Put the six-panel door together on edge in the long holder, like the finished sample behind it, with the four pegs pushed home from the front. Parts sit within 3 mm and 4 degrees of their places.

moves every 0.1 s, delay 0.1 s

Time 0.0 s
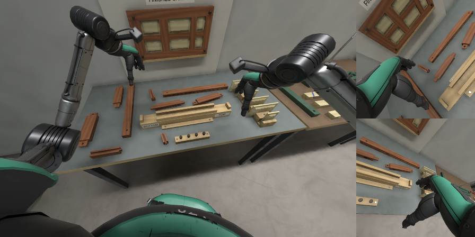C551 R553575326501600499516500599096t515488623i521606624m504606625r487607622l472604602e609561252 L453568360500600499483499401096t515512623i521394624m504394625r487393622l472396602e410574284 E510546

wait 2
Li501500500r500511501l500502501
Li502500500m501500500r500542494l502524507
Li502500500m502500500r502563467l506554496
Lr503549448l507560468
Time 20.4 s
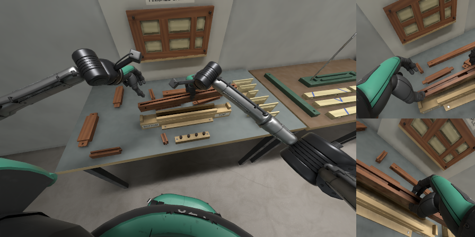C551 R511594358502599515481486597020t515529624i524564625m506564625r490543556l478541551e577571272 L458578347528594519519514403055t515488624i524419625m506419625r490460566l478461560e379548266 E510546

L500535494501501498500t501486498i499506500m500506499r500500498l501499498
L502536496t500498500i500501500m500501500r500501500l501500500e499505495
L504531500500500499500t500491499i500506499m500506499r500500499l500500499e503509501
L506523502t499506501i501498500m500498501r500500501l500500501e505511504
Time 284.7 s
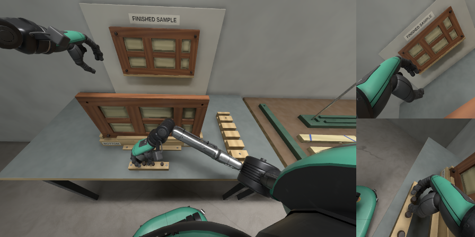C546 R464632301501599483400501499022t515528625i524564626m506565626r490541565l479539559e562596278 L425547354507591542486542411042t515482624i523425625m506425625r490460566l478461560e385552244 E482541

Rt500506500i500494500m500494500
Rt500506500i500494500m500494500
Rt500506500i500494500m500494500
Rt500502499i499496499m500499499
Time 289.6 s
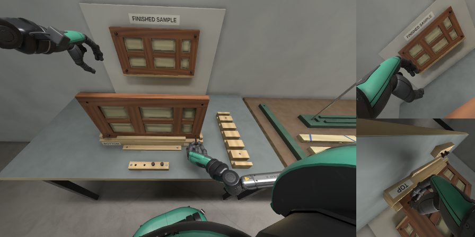C546 R523623320505516599410543498007t515535625i524557626m506558625r490543557l478541552e614559269 L425547354507591542486542411042t515482624i523425625m506425625r490460566l478461560e385552244 E482541

R500500502
R500500502
R500499503
R500500505
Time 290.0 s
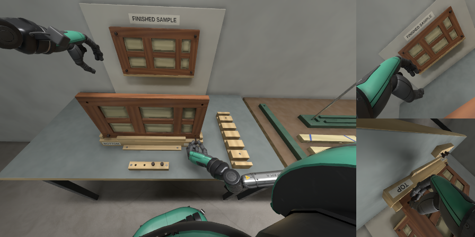C546 R523623321502515599410543496007t515535625i524557626m506558625r490543557l478541552e614558269 L425547354507591542486542411042t515482624i523425625m506425625r490460566l478461560e385552244 E482541

R500500509
R500499511
R500499510
R500500508
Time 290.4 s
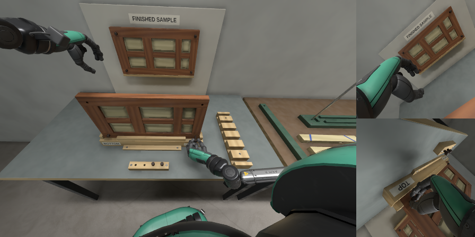C546 R523622325502515599410543496007t515535625i524557626m506558625r490543557l478541552e614558270 L425547354507591542486542411042t515482624i523425625m506425625r490460566l478461560e385552244 E482541

hold
hold
hold
Rt500504499i499498499m500498499
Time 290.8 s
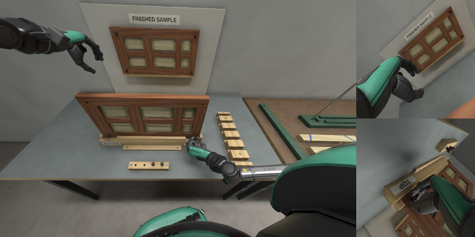C546 R523623327502515599410543496007t515535625i524557626m506558625r490543557l478541552e613558270 L425547354507591542486542411042t515482624i523425625m506425625r490460566l478461560e385552244 E482541

Rt501500500i500499500m500499500
Rt500499500i500501500m500501500
Rt500499500i500502500m500502500
Rt500498500i500503500m500503500
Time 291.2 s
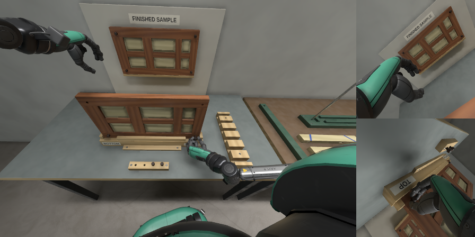C546 R523623327502515599410543496010t515534625i525558626m506559626r490543557l478541552e613558270 L425547354507591542486542411042t515482624i523425625m506425625r490460566l478461560e385552244 E482541

Rt500497500i500503500m500503500
Rt500493500i500507500m500507500r500500502l500499502
Rm500505500l500499504
Rt500497500i499504500r500497504l500499503
